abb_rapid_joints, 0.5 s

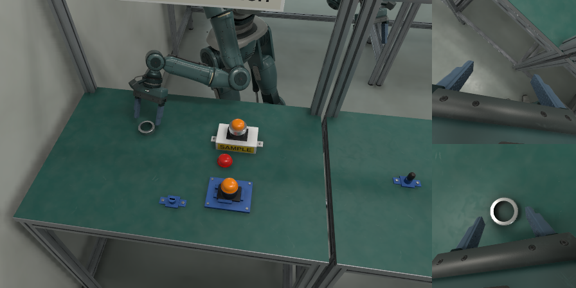R joints 37 4 104 126 -14 -98 125, 116 -598 46, 21 -45 -87, -91 -43 0, 78. L joints 21 40 -12 128 -134 98 17, 448 237 149, 49 -18 -85, -35 -94 0, 110. Torso joints 444. Base. Camera 928 -959 943, -48 40 -78, 65 76 -1
T_ROB_R: MoveAbsJ [36.6,4.3,104.3,126.4,-14.1,-97.7,125.4], vmax, fine, tool0;
T_ROB_R: g_MoveTo 78.1;
T_ROB_L: MoveAbsJ [21.0,39.9,-12.4,128.0,-133.9,98.2,17.1], vmax, fine, tool0;
T_ROB_L: g_MoveTo 110.0;
Set_torso [443.8];
Set_base [0.0,0.0,0.0];

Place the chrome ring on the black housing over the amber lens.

T_ROB_R: MoveAbsJ [36.4,4.0,105.7,120.9,-13.0,-91.9,125.8], vmax, fine, tool0;
